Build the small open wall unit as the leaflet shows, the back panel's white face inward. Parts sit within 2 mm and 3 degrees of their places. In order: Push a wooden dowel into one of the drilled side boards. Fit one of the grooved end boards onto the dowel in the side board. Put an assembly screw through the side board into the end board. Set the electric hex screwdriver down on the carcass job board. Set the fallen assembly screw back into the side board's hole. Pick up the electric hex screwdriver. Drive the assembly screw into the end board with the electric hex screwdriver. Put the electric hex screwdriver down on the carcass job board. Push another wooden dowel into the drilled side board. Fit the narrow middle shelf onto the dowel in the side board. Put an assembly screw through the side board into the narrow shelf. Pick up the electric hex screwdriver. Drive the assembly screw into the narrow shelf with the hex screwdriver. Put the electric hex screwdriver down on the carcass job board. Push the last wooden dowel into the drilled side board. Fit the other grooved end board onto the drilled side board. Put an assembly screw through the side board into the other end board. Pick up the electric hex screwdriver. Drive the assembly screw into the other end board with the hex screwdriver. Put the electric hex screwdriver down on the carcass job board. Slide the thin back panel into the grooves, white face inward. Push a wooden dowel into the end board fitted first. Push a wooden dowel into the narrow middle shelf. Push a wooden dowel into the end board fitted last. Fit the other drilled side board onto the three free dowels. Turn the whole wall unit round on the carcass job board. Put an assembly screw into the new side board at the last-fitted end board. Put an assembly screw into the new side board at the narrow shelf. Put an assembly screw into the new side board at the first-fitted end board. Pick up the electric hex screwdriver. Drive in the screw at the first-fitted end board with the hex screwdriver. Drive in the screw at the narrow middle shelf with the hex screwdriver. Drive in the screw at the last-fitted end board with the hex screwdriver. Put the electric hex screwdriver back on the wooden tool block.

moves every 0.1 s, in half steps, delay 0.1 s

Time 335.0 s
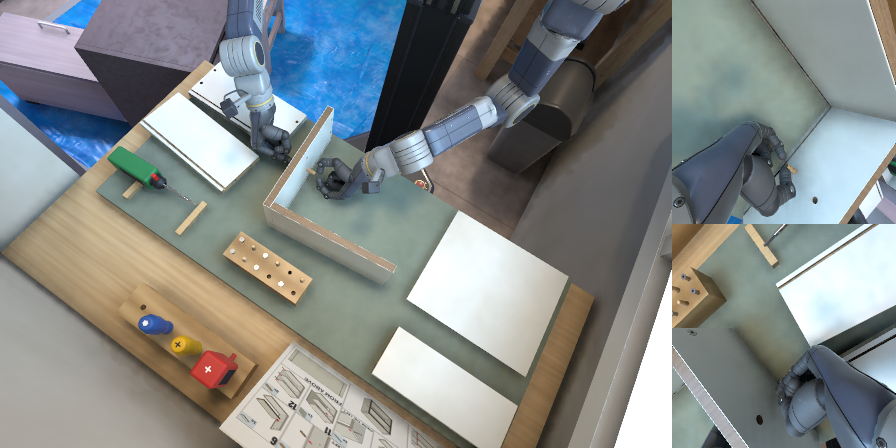C570 R485695359576550459443582494000t521544580i518546623m506544574r490540566l478539560e457643462 L501697351413525542493409541005t517467606i520440608m506455563r490457557l478458551e604670390

Ri500500501
hold
Ri500499500r500501501 Li500501500
Ri500500501
Lm500500501
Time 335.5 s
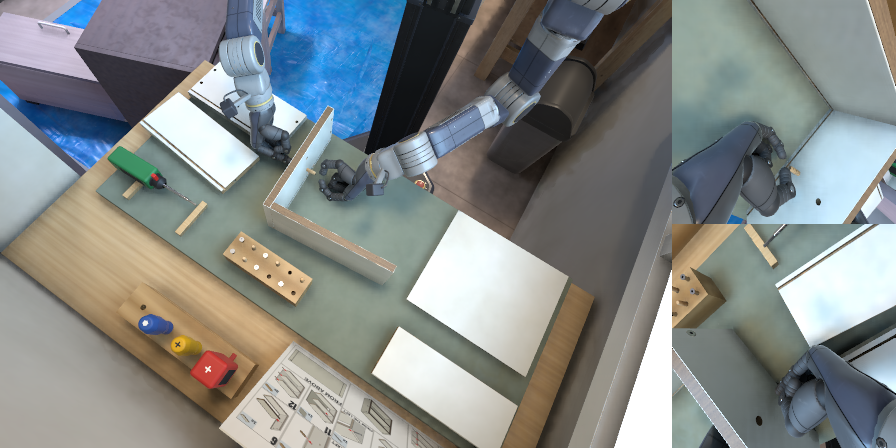C570 R485695359576550459443582494000t521544580i518546624m506544574r490540566l478539560e457643463 L501697351413525542493409541005t517467606i520440608m506455563r490457557l478458551e604670390

Ri500501501r500502501 Li499498500m500501505r500500503l500500503
Li498498500m500500506r500502506l500501504
L496502503t500501501m500500506r500501504l501502506
Lm500501505l501502503
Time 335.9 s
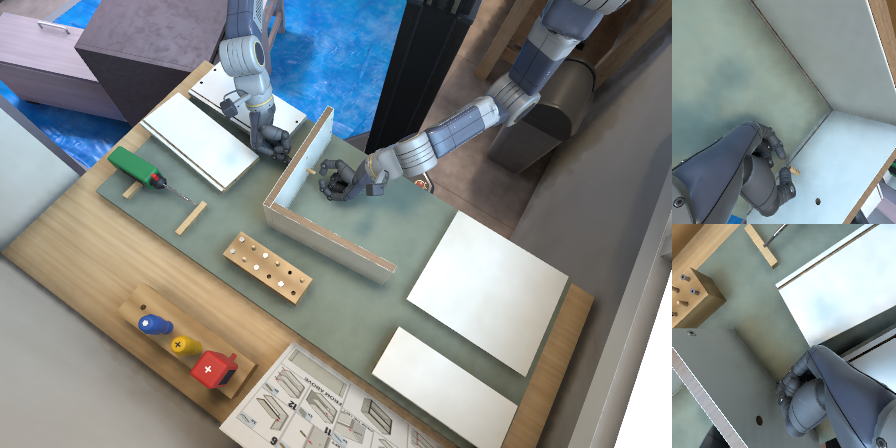C570 R485695359576550459443582494000t521544580i518547624m506544574r490540565l478539560e457643462 L501696351413525542493409541005t517467606i519439608m506455567r490458560l478459554e604670390

Rr500501502 Li499499500r500500502l501501503
hold
L501502503
L507496499r500501501
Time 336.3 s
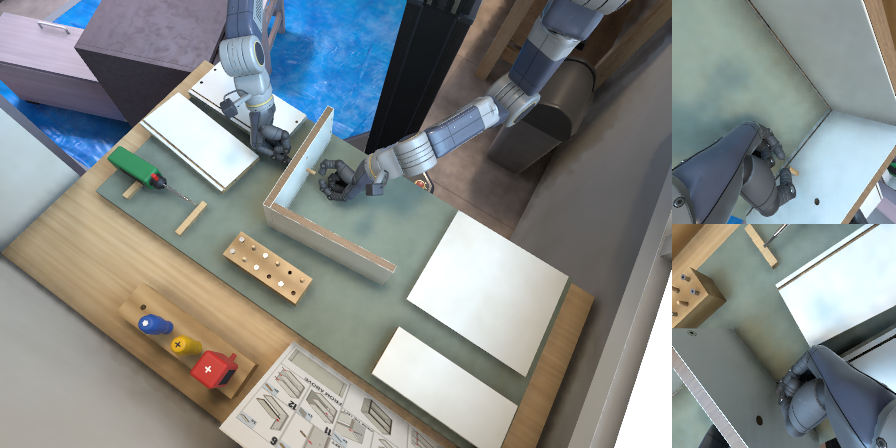C570 R485695359576550459443582494000t521544580i518548624m506544574r490541566l478539560e457643462 L501696351413526542493409541005t517468606i518439608m506456572r490459564l479461558e604670390

Rr500500502 L513488493i499498500
L517480489i500499500m500500501r500501501
L520478488r500500501
L519482490i500501500m500500501r500500501l500500501
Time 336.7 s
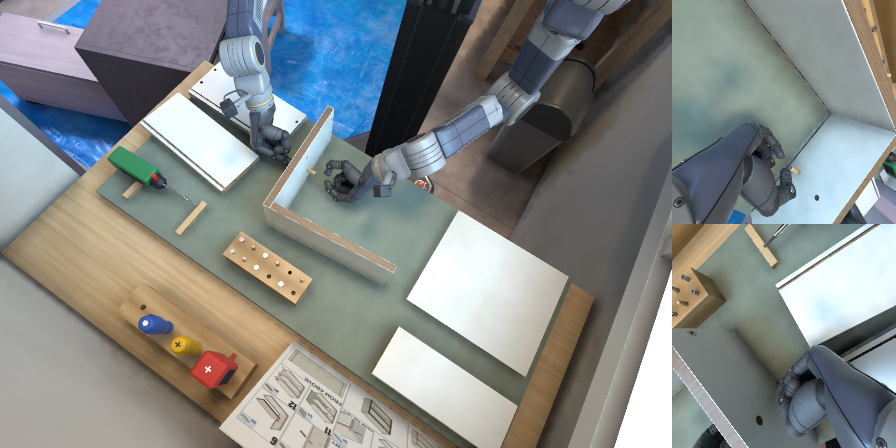C570 R485695359576550459443582494000t521544580i518548624m506544574r490540567l478539560e457643462 L505692348413525542493409541006t517468607i518437608m506456573r490460565l479461559e604670391

Rr500501501 L513486493m500500501r500500501
L504494497
hold
hold
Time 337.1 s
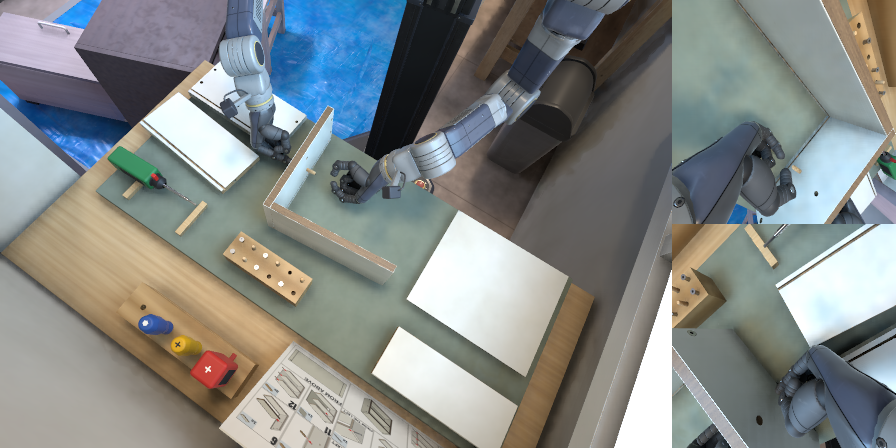C570 R485695359576550459443582494000t521544580i518548624m506544574r490540567l478539560e457643462 L507690347413525542493409541006t517468607i518438608m506457574r490460566l479461559e604670391

Rr500501500
Lt507497501i500497502m500500502
Lt529484501i498478510m499496522r500503508l500501503
Rr500501501 Lt543467493i502446506m496462549r498485541l499497522
Lt539452479i504429488m497408536r493438552l491470543
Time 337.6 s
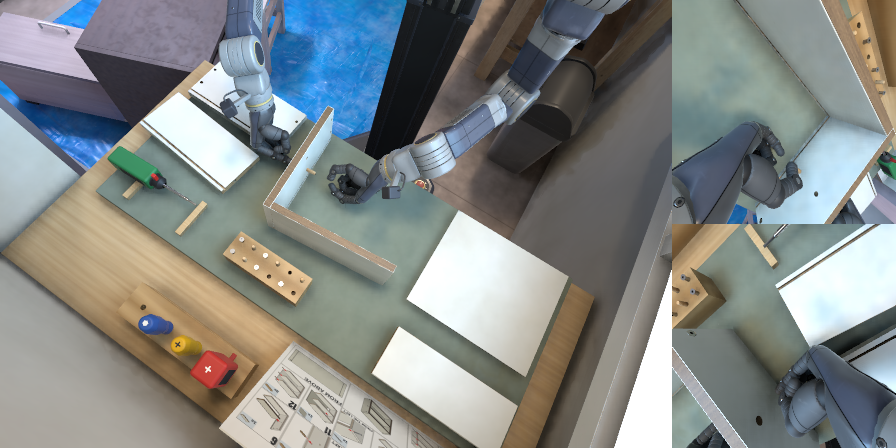C570 R485695359576550459443582494000t521544580i518548624m506544574r490540566l478539560e457643462 L507690347413525542493409541008t546454608i516411619m505450602r490462582l478462567e604670391

Lt516447468i507450483m499402505r493403525l483432532
Lt494458472i505473484r495419493l483423501
Lt490478484i504478483r499460482l488449482
Lt492494497i500494496m501481491
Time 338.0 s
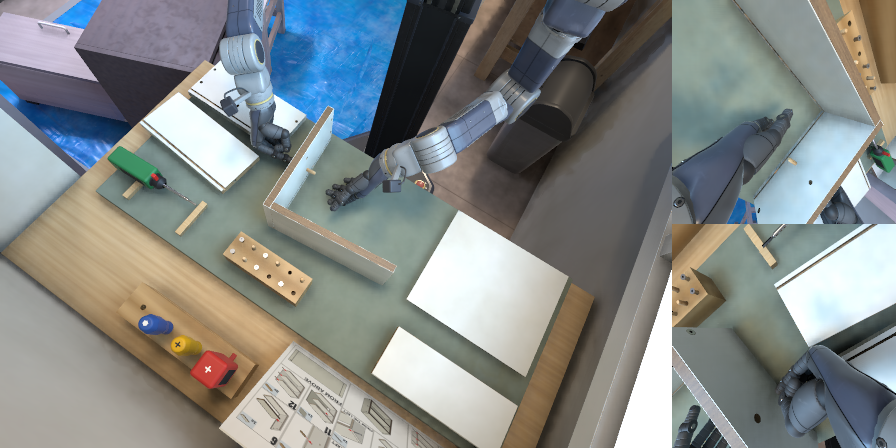C570 R485694360576550458443582493000t521544580i518548624m506544574r490540566l478539560e457643462 L506686349413523543496409541009t561398574i523369609m504379624r484384618l461387594e604670390

Lt496509508i496519512m500505500r500494497l498497498
Lt492524513i494551521m500554493r502538502l503522510
Lt482537511i495574515m501574464r505570474l511557501
Lt471544500i498559504m502558451r504565451l514566471
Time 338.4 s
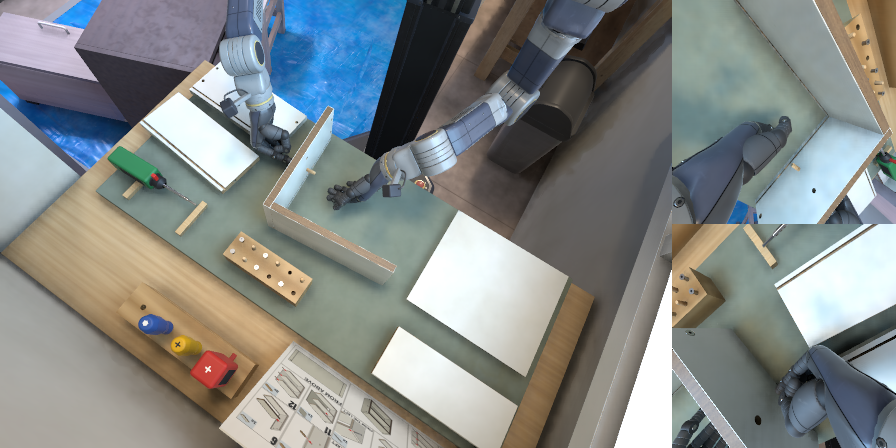C570 R485695359576550459443582494000t521544580i518548624m506544574r490540566l478539560e456643462 L507691346413526542492409540000t548420587i517417629m504434615r486427617l467416604e604670390

Lt474535494i500529497m502522463r504533453l511546457
Lt483521496m501504487l507515466
L500500504t494508497i500502499m500501494r501501493
Lt497503498i500505499r500500495l501499496
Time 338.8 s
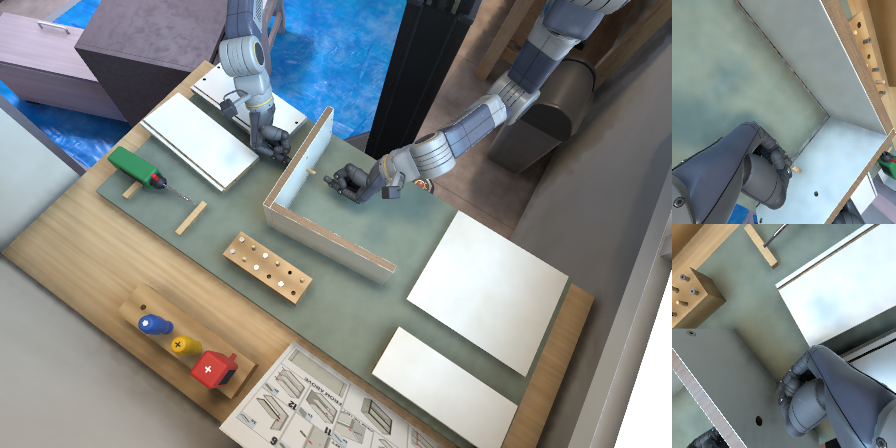C570 R485695359576550459443582494000t521544580i518548624m506544574r490541566l478539560e457643462 L507690347413525542493409541000t523454582i517447626m506456578r490460570l477462561e604670391

L496506503498500499500t498502498
R498502504500498500500r500500501 L495510504497502494500i500504499
R498500504 L495514506496502491500
R498500504498498499500 L492518507495502488500
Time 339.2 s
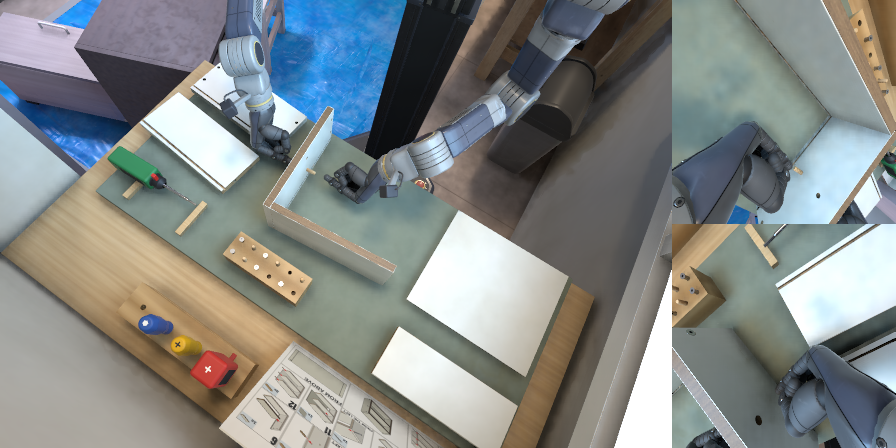C570 R485695359576550459443582494000t521544580i518548624m506544574r490541567l478539560e456643462 L507692347414529542490410543000t521456580i517452625m506456575r490460566l478461560e604670390

R499500502 L492518507493502487500
Rr500500499 L495514506494502490500
L497510505497502494500
R498502504
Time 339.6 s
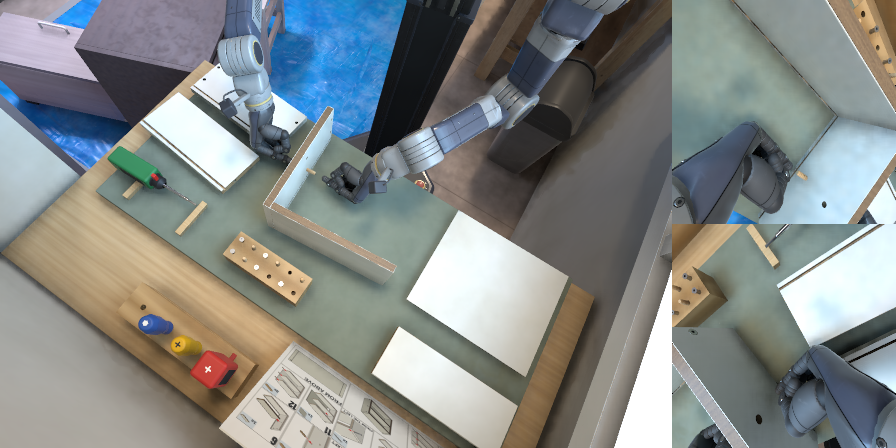C570 R485694359577550460443582493000t521544580i518548624m506544574r490541566l478539560e456643462 L506695348417537543485413546000t521456580i517452625m506456575r490460566l478461560e603670388

hold
hold
R502502501 L497502505
R504504500 L495502506
R510504498
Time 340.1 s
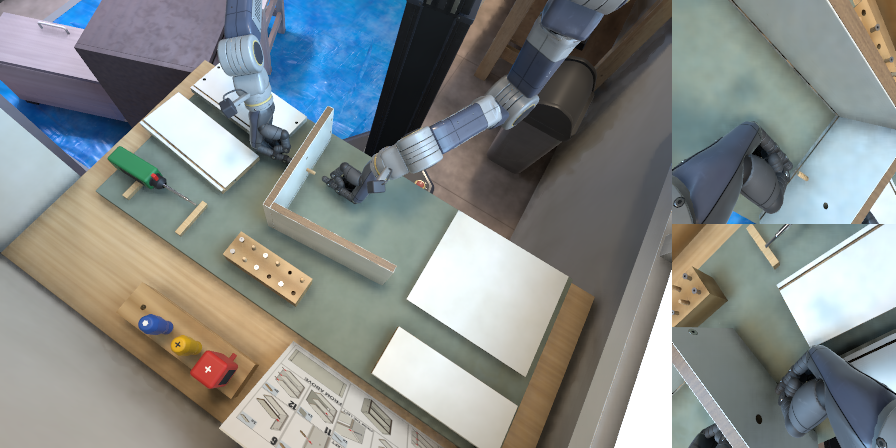C570 R486694359577550460443582493000t521544580i518548624m506544574r490541566l478539560e456643462 L506696349418537543484413546000t521456580i517452625m506456575r490460566l478461560e603670388

R513504498 L495502504
R511504497 L491502509
R507504499 L485500510
R506504501 L483500511
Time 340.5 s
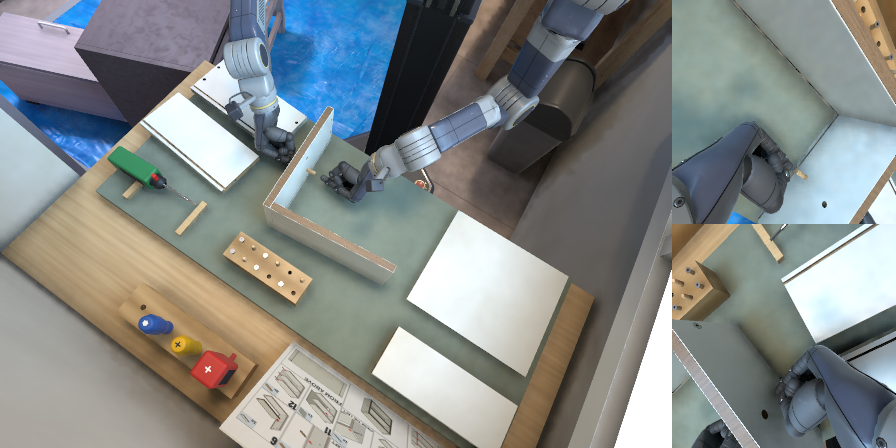C570 R488695358577550460443582493000t521544580i518548624m506544574r490541566l478539560e457644461 L505696349418537543484413546000t521456580i517452625m506456575r490460566l478461560e603670388

R506502501i500498500 L483502511
R507502499 L485504512
R509502500i500499500 L485502512
R512502499i499501500 L478500516
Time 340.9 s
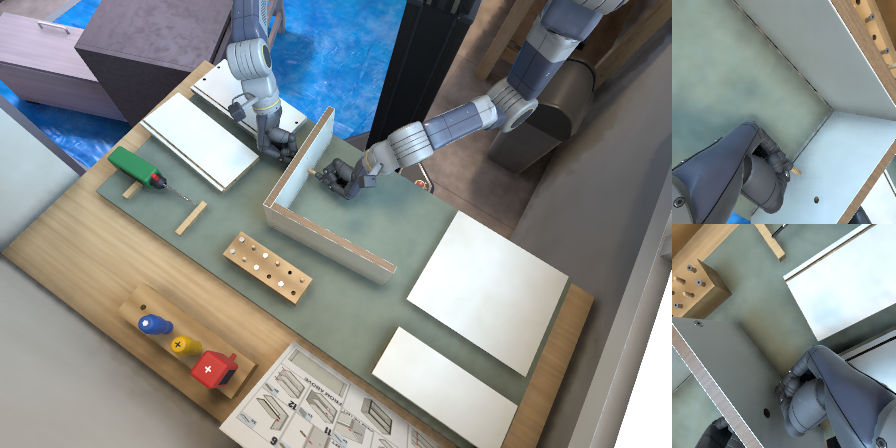C570 R489695358576550459443582493000t521544580i517547624m506544574r490541566l478539560e457644461 L502696351418538542484413546000t521456580i517452624m506456575r490460566l478461560e602670386

R514504499499498497500 L474500520502502501500
R517504498 L470502523
R522504496i500499500 L469502524
Ri500499500 L472500524
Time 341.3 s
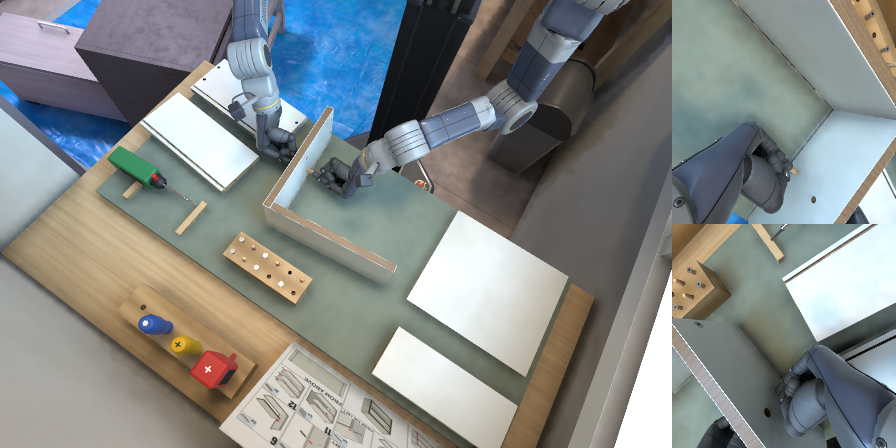C570 R488694358575551459442581494000t521544580i517549625m506544574r490541566l478539560e457644461 L500696351417538542483413546000t521456580i517452624m506456575r490460566l478461560e601670384

R531506493
L477500522
R528506494 L482500518
R522506496 L489502512
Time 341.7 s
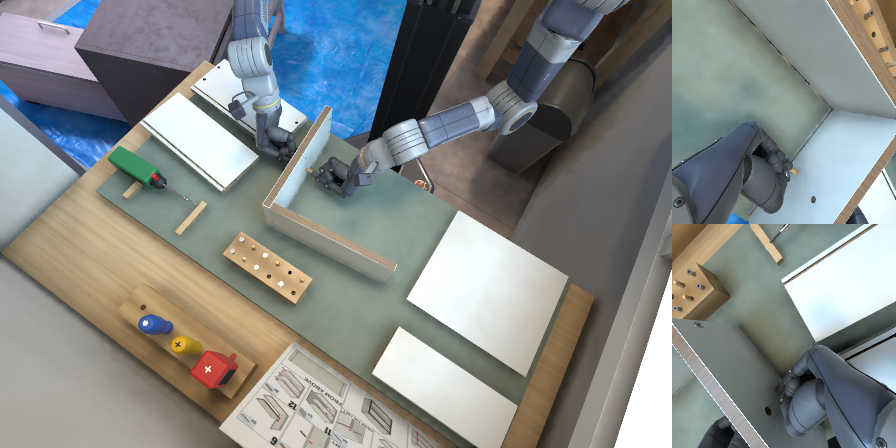C570 R488694358575551458441581494000t521544580i517549625m506544574r490541566l478539560e457644461 L500695351417538542483413546000t521456580i517452625m506456575r490460566l478461560e601670384

R514506499 L499502506
R508506502i500498499 L509500500
R498506504 L520500492
R486504509 L527502487
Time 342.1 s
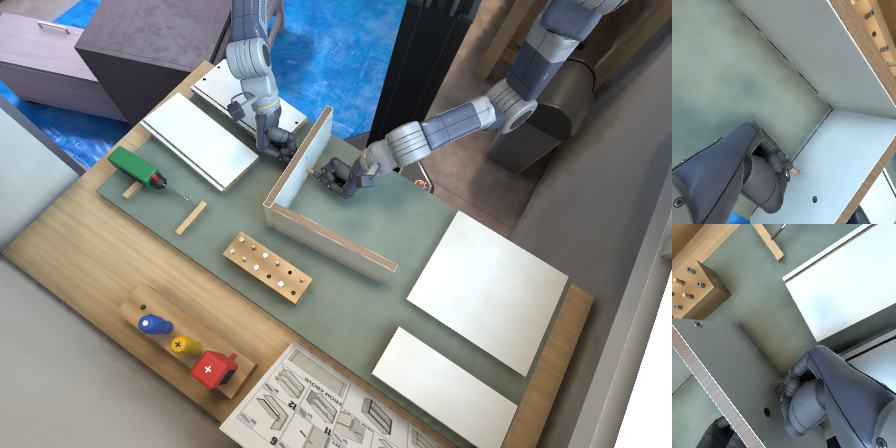C570 R489695358577550460443582493000t521544580i517548624m506544574r490541566l478539560e457644461 L502695351418537543485412546000t521456580i517452625m506456575r490460566l478461560e602670386

R478502511i500499500 L526502489
R480502512i500501501 L514502494
R485502510
R490502506
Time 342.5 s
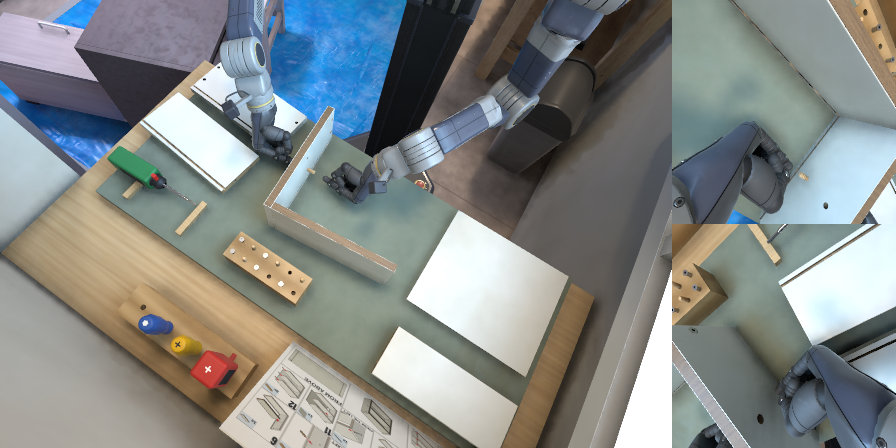C570 R486695359577549460443582492000t521544580i517547624m506544574r490541566l478539560e457643463 L507695348418537543485412546000t521456580i517452625m506456575r490460566l478461560e603670388

hold
hold
R498504504
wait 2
R508500523e485482503 L511490497
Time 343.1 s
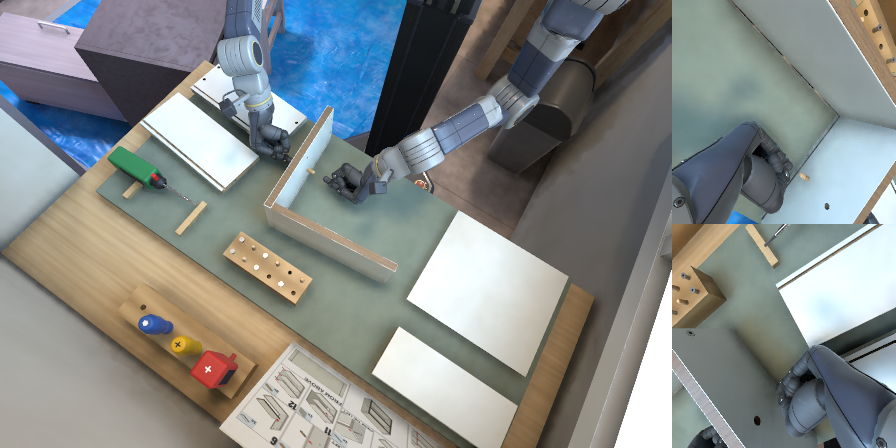C570 R485695360577550460443582493000t521544580i518547624m506544574r490540566l478539560e457643463 L507696348418537543485412546000t521456580i517452625m506456575r490460566l478461560e603670388

R522498543r500500501e477460522 L522478489
R534496568500498500500e476440537 L523468490
R544494584e474424541 L517466493
R544494580e477426531 L509478496
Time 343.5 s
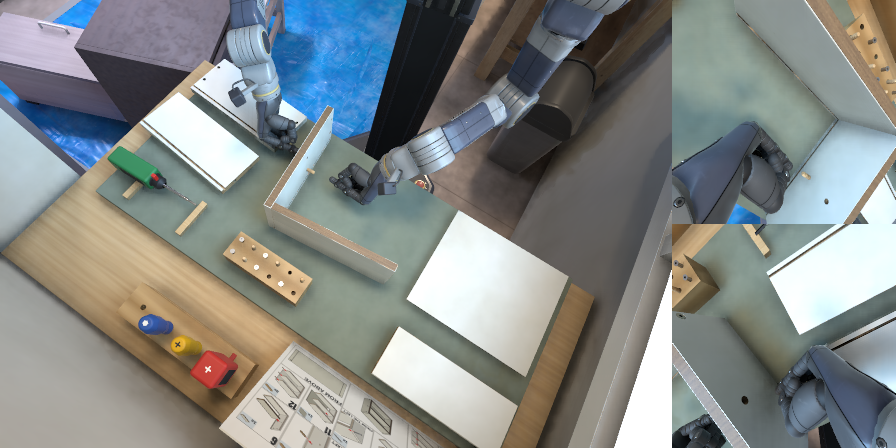C570 R491694370577550460443582492000t521544580i518547624m506544574r490540567l478539560e452628472 L511690346418537543485412546000t521456580i517452625m506456575r490460566l478461560e603670389

R540496562e481446515
R530498534r500500499e486478497
R519500508e489506483
R515502497e490520477
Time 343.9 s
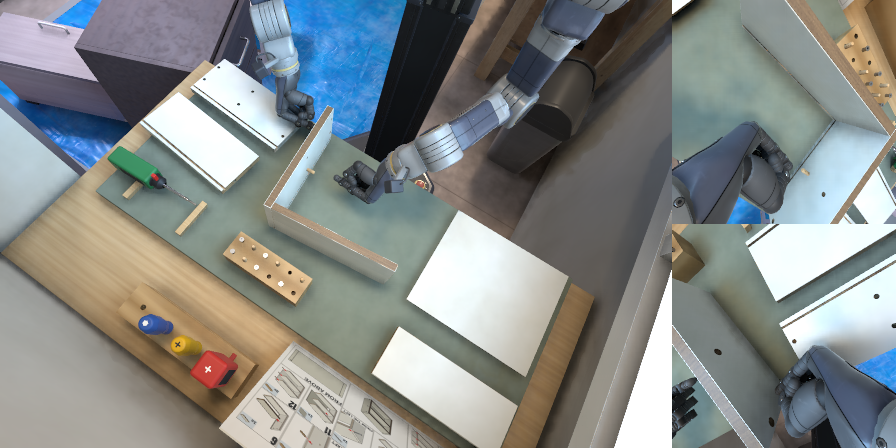C570 R499692381577550460443582492000t521544580i518547624m506544574r490540566l478539560e449619474 L512688345418537543485412546000t521456580i517452625m506456575r490460566l478461560e603670388

R514504496e492524476
R511502497e492520477
Ri499502501e489512478
R495502504e485500481
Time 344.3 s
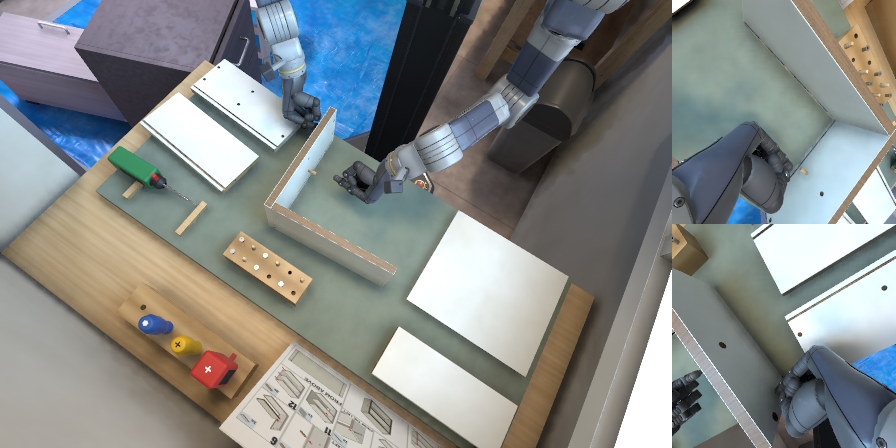C570 R502692380577550461443582492000t521544580i518547624m506544574r490540566l478539560e446620471 L512688345418537543485412546000t521456580i517452625m506456575r490460566l478461560e603670388

R489502508e486494484
R490502506
R495504506
hold
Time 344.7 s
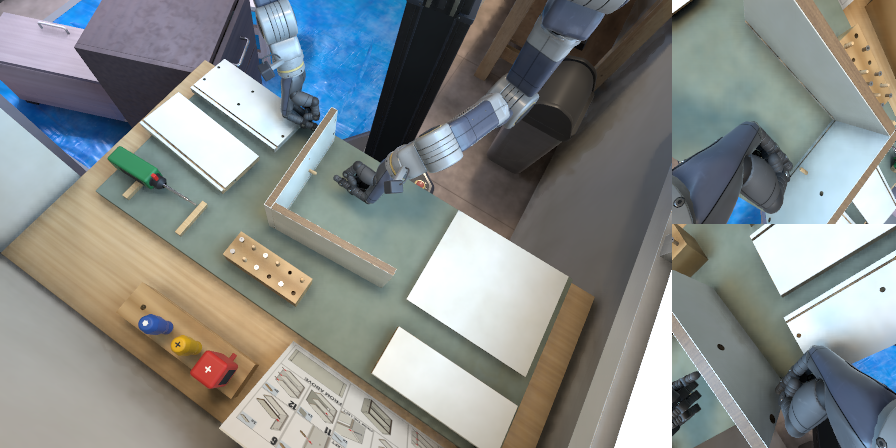C570 R501692380577550461443582492000t521544580i517548625m506544574r490540566l478539560e444617470 L512688345418537543485412546000t521456580i517452625m506456575r490460566l478461560e603670388

hold
R492488507e485488485 L499488502495502497500
R485474510500498500500e473460479 L500470500489508494500
R479460514499494502500e473440483 L501448498483514493500
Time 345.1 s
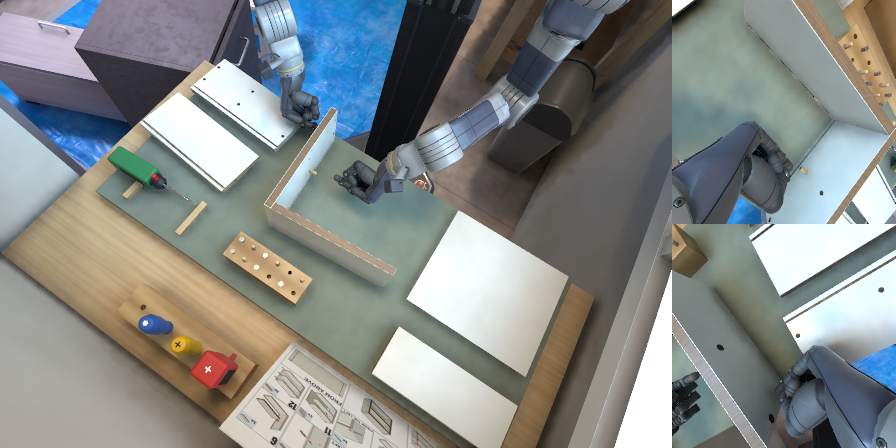C570 R500691381577550461443582492000t521544580i517548625m506544574r490540566l478539560e443614469 L512687345418538543484413547000t521456580i517452625m506456575r490460566l478461560e603670388

R475448516498490504500 L504430497477518492500
R478448516498482508500 L505420496474520489500
R480456512497474510500 L505416496473522488500e475486428
R482462509496468512500e485440467 L509424496469522490500e482484436
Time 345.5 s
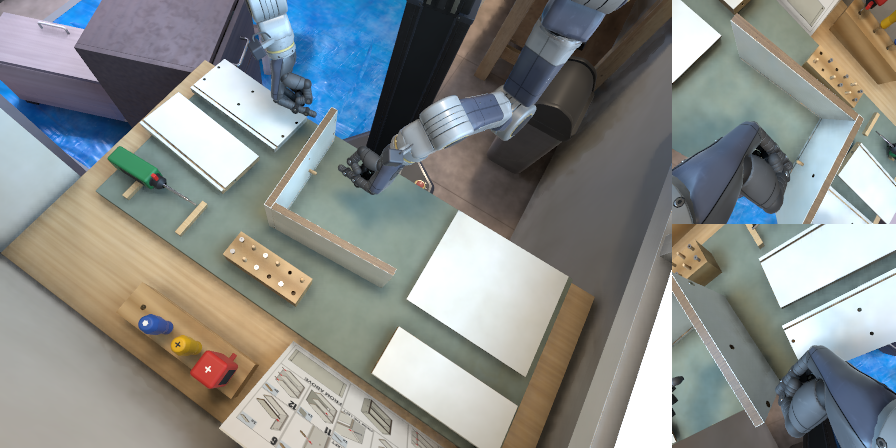C570 R496680384578554469440579485000t521544580i517548625m506544574r490540566l478539560e438591465 L514670344428553546486425565000t521456580i517452625m506456575r490460566l478461560e597668373

R485466508495466513500 L515438492470520493500
R486466509495468513500 L523456490469516495500
R486464509495468513500 L531474489466514500500
R487464507495468513500e501460480 L536484487465514502500
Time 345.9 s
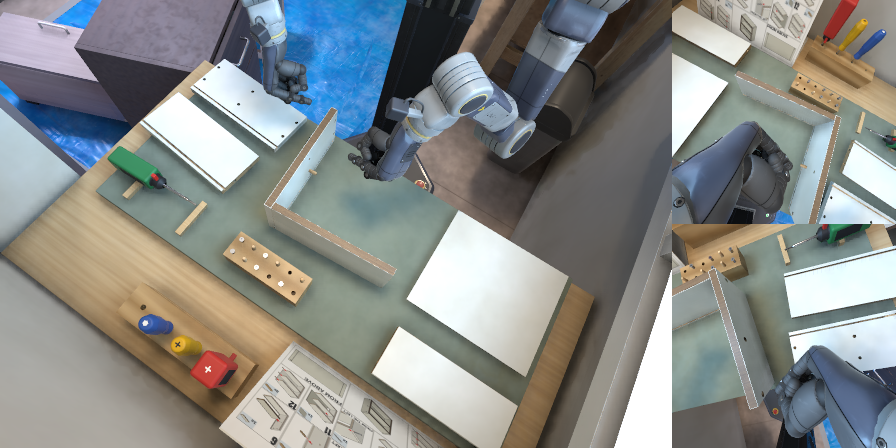C570 R493672385578561486438572468000t521544580i517548625m506544574r490540566l478539560e438577460 L519658341438567540493444583000t521456580i517452625m506456575r490460566l478461560e596666368

R486466504495468513500e502482492 L537488486463512501500
R486470493496470516500e492500485 L537490486463512501500
R488476476494474520500e480514465 L537490486464512504500
R490484454491480525500e466524435 L537490486464512504500
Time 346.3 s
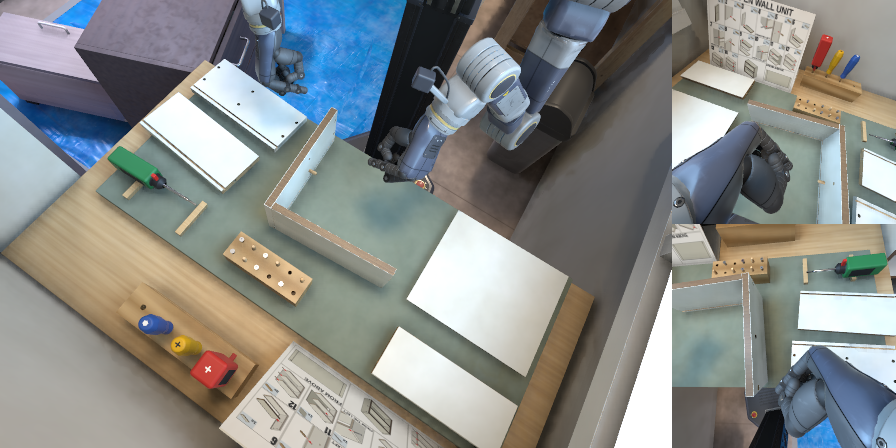C570 R491665384571570502440563451000t521544580i517548625m506544574r490540566l478539560e438576460 L528656337440576526503469595000t521456580i517452625m506456575r490460566l478461560e602669378

R491488436490484528500 L537490486465512502500
R493490427489486530500 L537492486463512501500
R494492425489488530500 L537492486464512499500
R495492423487486529500 L537494486469514495500
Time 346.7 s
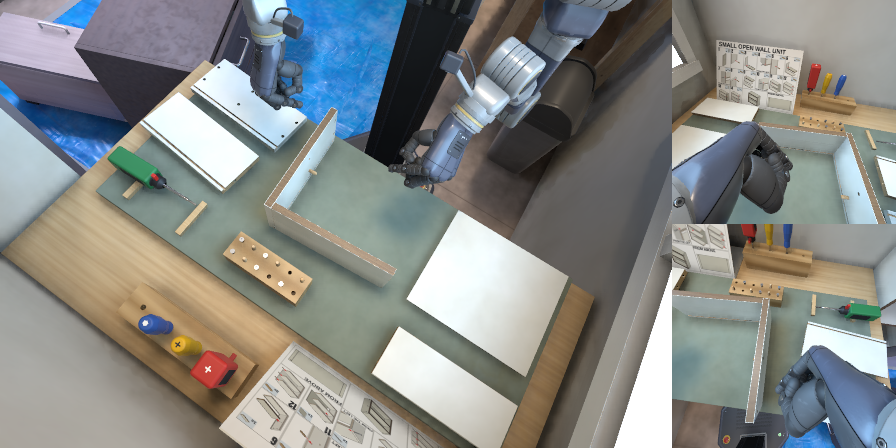C570 R489662369553584504435544439000t521544580i517548625m506544574r490540566l478539560e432578440 L537654332441580511512496599000t521456580i517452625m506456575r490460566l478461560e605670396

R494492425487486529500e491528380 L536496487473516488500
R496494426488488532500e494528382 L534502486477516479500
R496494426488488532500e507510379 L533504485482516475500
R497494424489486530500e519496383 L533504484484516471500
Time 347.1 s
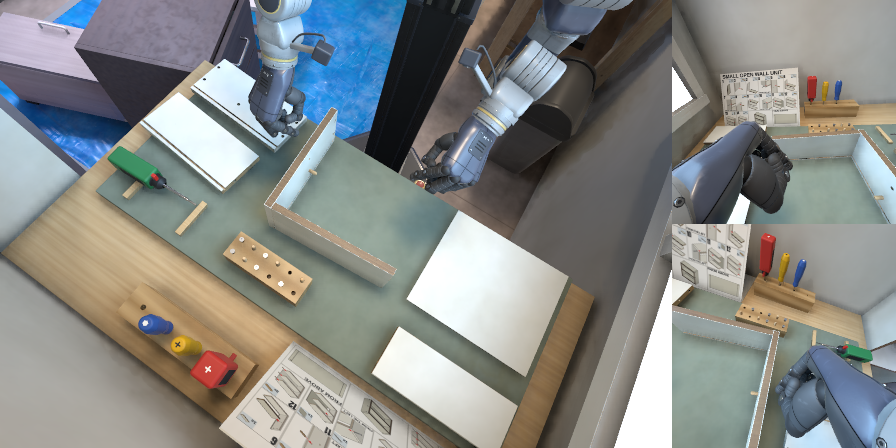C570 R488661351532595500434522429000t521544580i517548625m506544574r490540566l478539560e431582419 L546653328452587501525513596000t521456580i517452625m506456575r490460566l478461560e604669399

R497494424487486529500e529494389 L533506485482516470500
R496494426486486531500e531494399 L532506487482516470500
R494494429488486532500e537496404 L532506487482516470500
R495494432489488530500e540498410 L530506486484514471500
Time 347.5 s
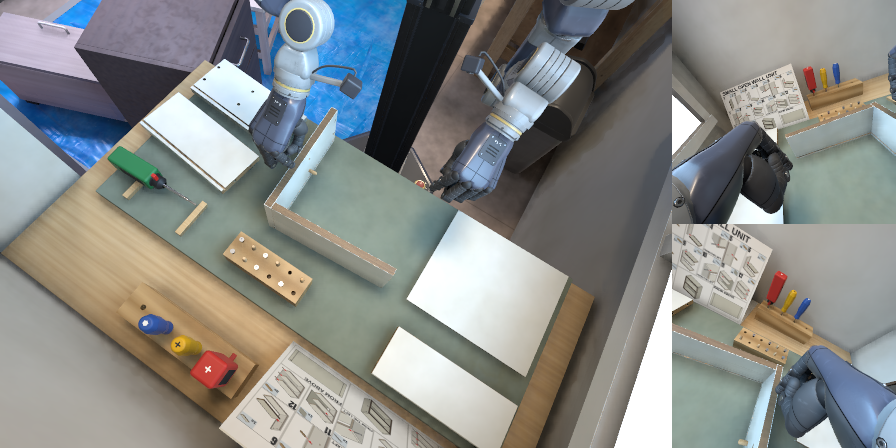C570 R487659333510599493440500420000t521544580i517548625m506544574r490540566l478539560e437580400 L555655324472596493540518590000t521456580i517452625m506456575r490460566l478461560e604670394

R497496437489490526500e538500423 L529506488485512472500
R496498455492492520500e531502442 L522504493489510478500
R496498473495494513500e525502457 L511502497493508487500
R497498489 L504502500497504494500
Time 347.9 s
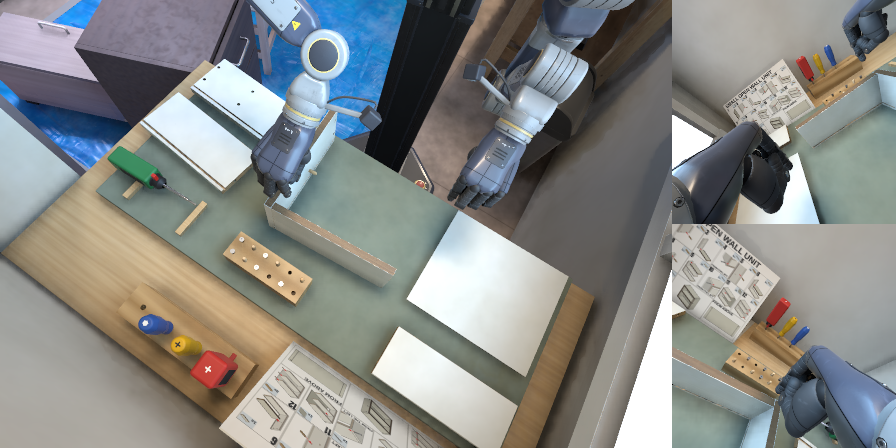C570 R486658320492599487447485417000t521544580i517548625m506544574r490540566l478539560e442579391 L562656321489598486551518584000t521456580i517452625m506456575r490460566l478461560e604670392

R497502501497500501500 L498502504
hold
hold
hold
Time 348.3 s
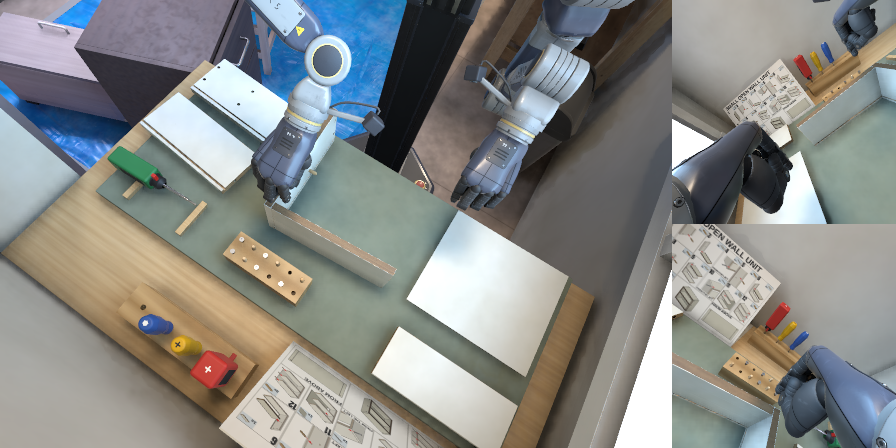C570 R486658319491599485448483417000t521544580i517548625m506544574r490540566l478539560e442580390 L562656321490598485552518583000t521456580i517452625m506456575r490460566l478461560e604670392

hold
R496500503
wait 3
B501503500
B502512499
R499502502 B504525499
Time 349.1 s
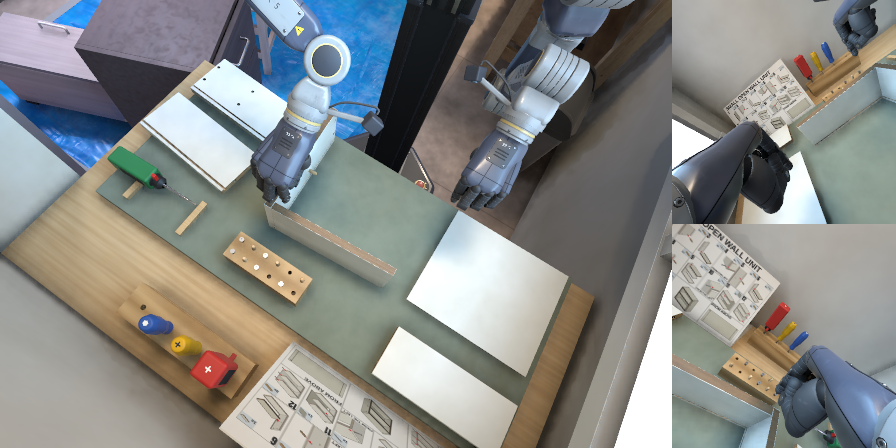C570 R486658319491599485447483417000t521544580i517548625m506544574r490540566l478539560e444580389 L563656320490598485552518583000t521456580i517452625m506456575r490460566l478461560e605670391

B506537498
B508547498
B509553498
B510557498
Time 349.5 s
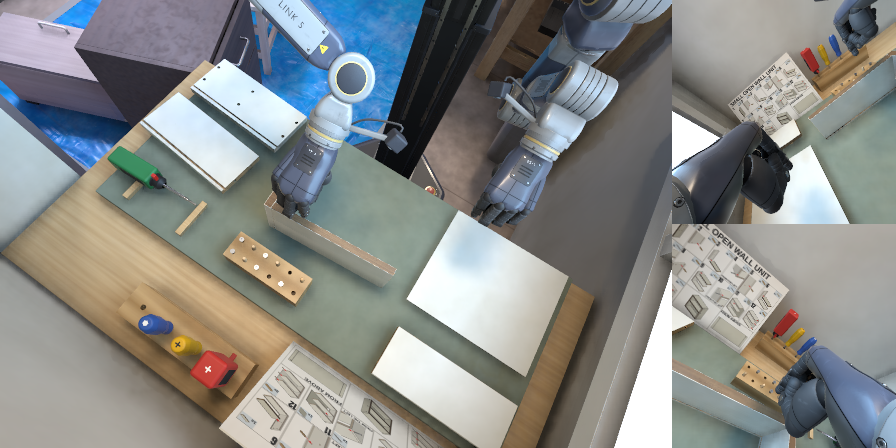C570 R500658310492599485447483417000t521544580i517548625m506544574r490540566l478539560e461580378 L577656311490598485553518583000t521456580i517452625m506456575r490460566l478461560e622670381

B510558497
B510556497
B509551497
B508543497
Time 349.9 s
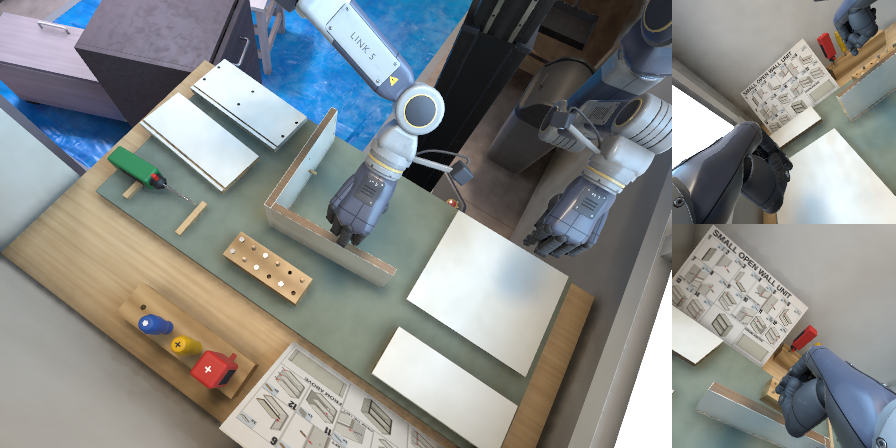C570 R521658296491599485446483417000t521544580i517548625m506544574r490540566l478539560e482580365 L598656296490598485553518583000t521456580i517452625m506456575r490460566l478461560e642670366

B505533498
B503521499
hold
hold
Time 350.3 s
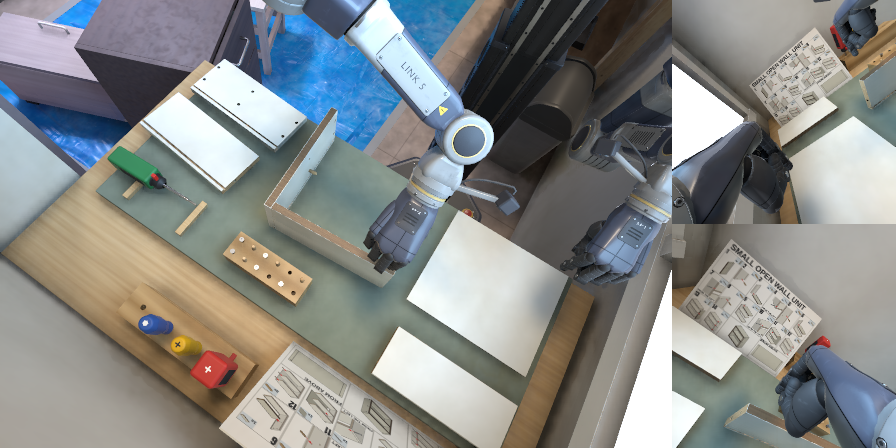C570 R532658290491599486446483418000t521544580i517548625m506544574r490540566l478539560e490580361 L608656290490598486554518582000t521456580i517452625m506456575r490460566l478461560e651670361

hold
hold
hold
hold
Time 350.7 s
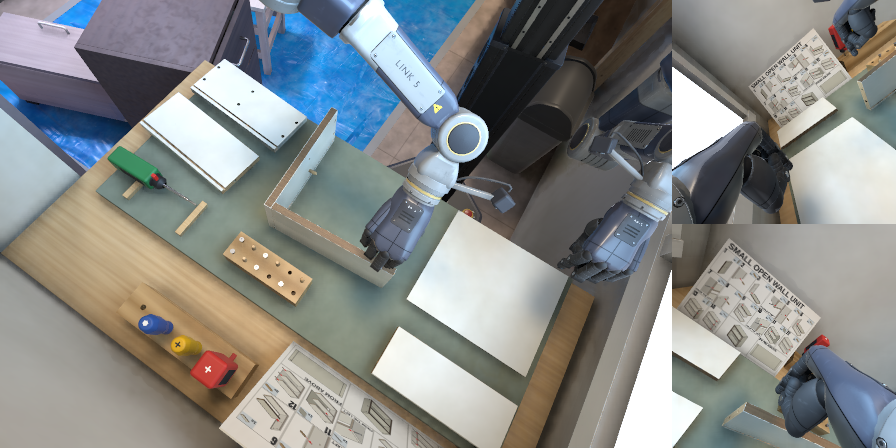C570 R530658291491599485446483418000t521544580i517548625m506544574r490540566l478539560e490580360 L607656290490598485554518582000t521456580i517452625m506456575r490460566l478461560e651670361

hold
hold
hold
hold
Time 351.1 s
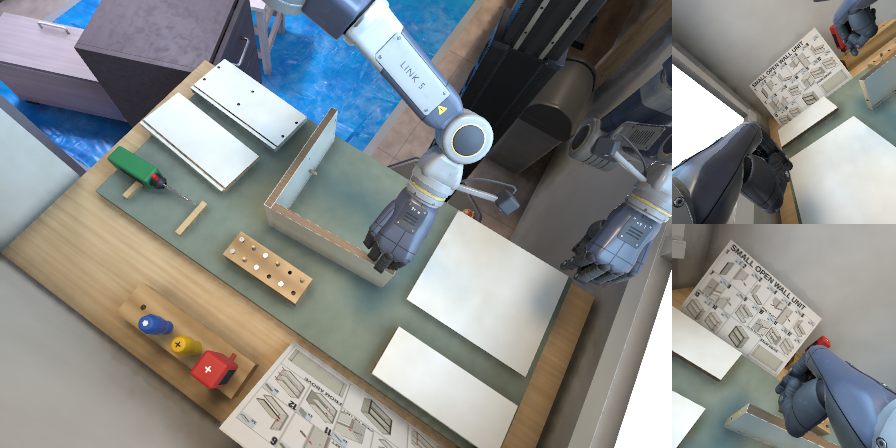C570 R531658290491599485446483418000t521544580i517548625m506544574r490540566l478539560e490580360 L608656290490598485554518582000t521456580i517452625m506456575r490460566l478461560e651670361

Lt499500508i499491503m500500504r500500501
Lt498508530i499472505m499496522r500501513l500502505
Lt495532542i501458503m498472543r498487541l500500526
Lt495551532i503456498m499449542r497456553l497475546
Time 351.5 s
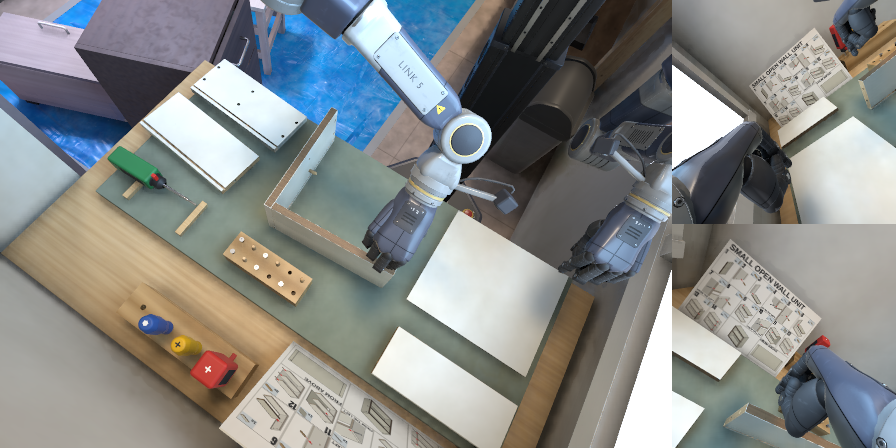C570 R531658290491599485446483418000t521544580i517548625m506544574r490540566l478539560e490580360 L608656290490598485554518582000t520459601i516435628m505455591r490462575l478463564e651670361

Lt497545513i502472497m501449525r497440539l493440537
Lt499527500i503482496m499470508r500450513l494439514
Lm499483501r501475499l499465496
Lm499492499r500489498l500488495
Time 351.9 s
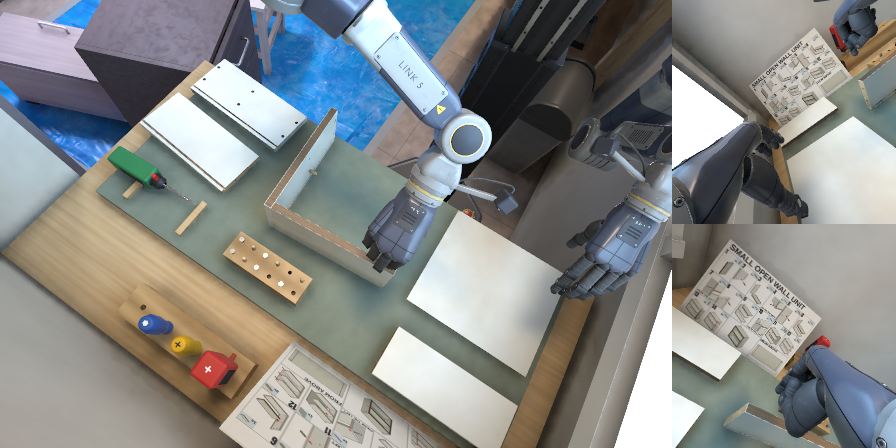C570 R531658290491599485446483418000t521544580i517548625m506544574r490540566l478539560e490580360 L607656290490598485554518582096t516510624i520397625m504401626r487401623l471404607e651670361

Lm500495499l500494497
hold
Rt499500505i499507502m500500502
Rt497492526i498531504m499506517r499501508l500500503
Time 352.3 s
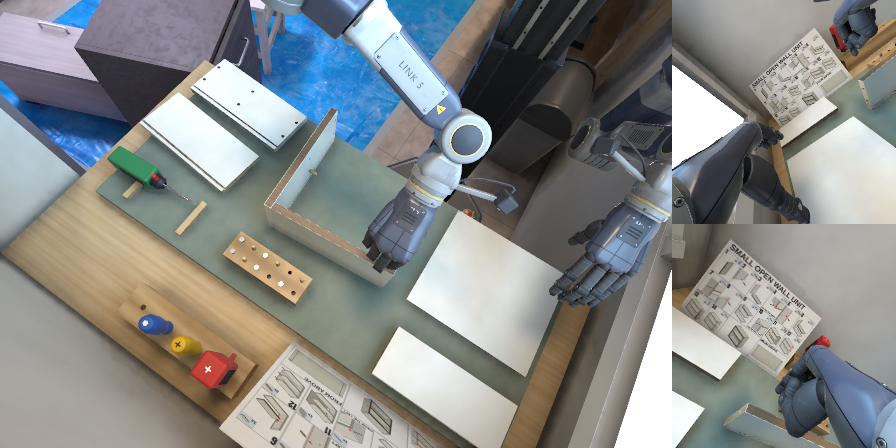C570 R531658290491599485446483418000t521544581i517550625m506544575r490540566l478539560e490580360 L607656290490598485554518582096t516512623i521394624m504394626r487394622l472396602e651670361

Rt496468541i500558496m498534537r498514535l499502521
Rt496438530i503567483m498564535r497556548l496529543
Rt496429500i504550480m499574514r498584528l492570532
Rt496452486i504523485m500549497r500568504l491580502
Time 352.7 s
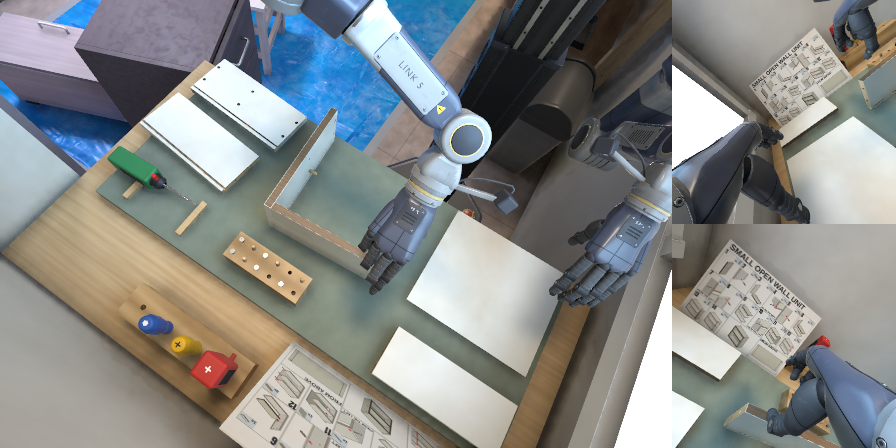C570 R531658290491599485446483418096t515486620i518620615m504605616r487593617l473570605e490580360 L607656290490598485554518582096t516512623i521394624m504394626r487394622l472396602e651670361

Rt499478486i503509491m500525492l497552483
Rt501490492i502504496m500510496r500514493l501517487
Rt501497496m500505498l501506493
Rl499505494
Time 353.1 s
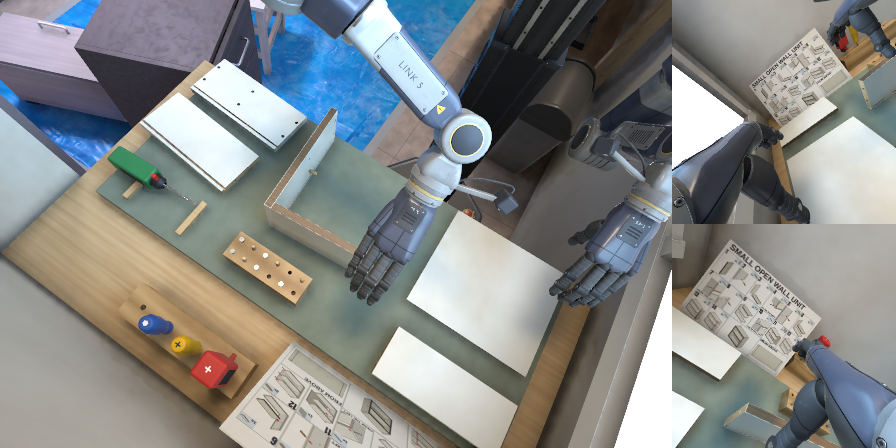C570 R531658290491599485446483418096t515464607i521630607m504630608r488630606l470621588e490580360 L607656290490598485554518582096t516512623i521394624m504394626r487394622l472396602e651670361

R503498499t500504504i500495504m500495504r500494505l501495505 Lt499491501i500509501m500505500r500504500l501503502
R510498489496500500500t500512510i500488510m500488510r500486510l502490510 Lt499484501i500516501m500512500r500511500l501509505
R519500476492500498500i500489509m500488509r500486510l502490510 Lt500485501m500511500r500511499
R532500456488500498500t500510507i500490508m500490508r500494504l501497503 Lt500488500i500511500m500511500r500510499l500508504
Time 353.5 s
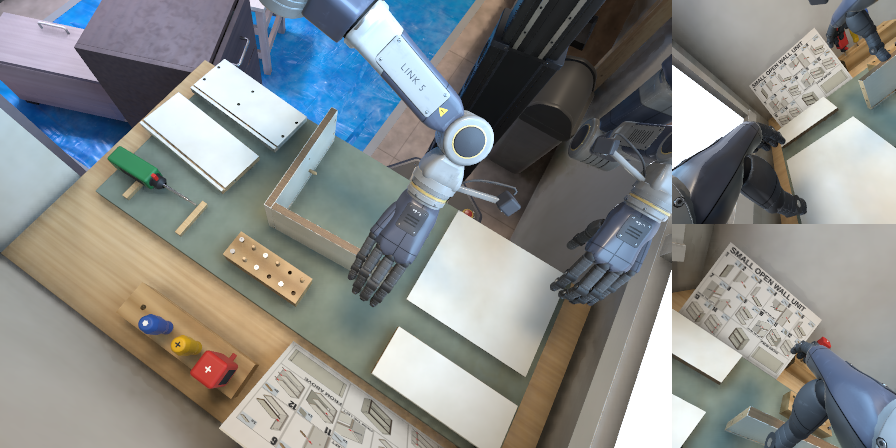C570 R533658288492598482446481418096t515473615i521620615m504620617r487619614l471615594e491582358 L607656290490598485554518582076t515498624i521409625m504404625r487404622l472403606e651670361

R544500437485500499500m500495504r500497502l500498502e533524450 Lt500488500i500512500m500512500r500511500l500508503
R551504425488498498500t500501501i500498501m500499500e544524442 Lt500487500i500512500m500512500r500513500l500510502
R554508420493498496500t500503501i500493503m500496501e548524444 Lt500488500i500512500m500512500r500512500l500513501
R554510420501500494500t500498498i500499500m500499500r500499501e555528443 Lt500491500i500505500m500512500r500512500
